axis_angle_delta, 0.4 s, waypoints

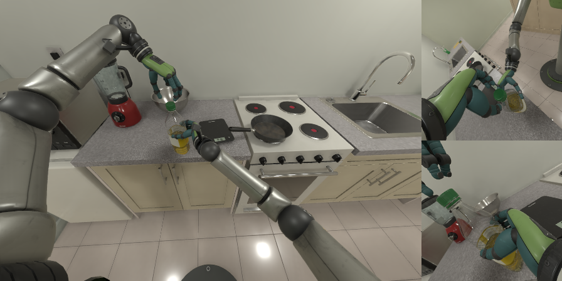R 592 278 141, 12 95 -28, 99 -9 11, 66, tips 15 4 124, 21 85 126, 4 85 125, -12 82 122, -27 83 109. L 585 293 306, 1 -1 -100, 0 100 -1, 50, tips 15 -14 125, 23 -79 126, 6 -79 125, -10 -40 65, -22 -40 58. Camera 131 19 547, 71 17 -68, 23 -97 0

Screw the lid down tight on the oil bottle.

right position: 0.7 -0.4 2.9; gripper: 5.2; thumb: 0.0 1.7 -0.1; index: 0.0 -0.9 0.0; middle: 0.0 -0.4 -0.1; ring: 0.1 -0.4 0.0; little: 0.0 0.0 0.0
left position: -4.0 4.0 4.1; rotation: 0.04 0.02 1.00 12.7; gripper: 5.0; thumb: 0.0 0.0 0.0; index: 0.0 0.0 0.0; middle: 0.0 0.0 0.0; ring: 0.0 0.0 0.1; little: 0.0 0.0 0.1
